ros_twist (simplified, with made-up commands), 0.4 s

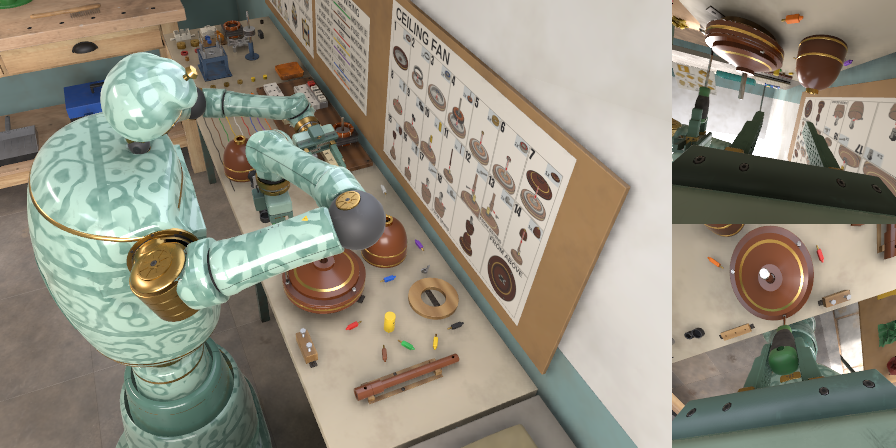R 305 -30 231, 1 -2 -100, -9 -100 1, 31. L 499 178 184, 10 -95 -30, 99 10 0, 55. Base. Camera 104 -901 1103, 25 67 -70, 93 -36 -1

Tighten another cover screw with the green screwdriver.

right_twist: {linear: {x: 0.005, y: -0.001, z: -0.002}, angular: {x: 0.01, y: -0.07, z: -2.01}}
right_gripper: {position: 0.021}
left_twist: {linear: {x: 0.000, y: 0.000, z: 0.000}, angular: {x: 0.00, y: 0.00, z: 0.00}}
left_gripper: {position: 0.055}
cmd_vel: {linear: {x: 0.000, y: 0.000}, angular: {z: 0.000}}
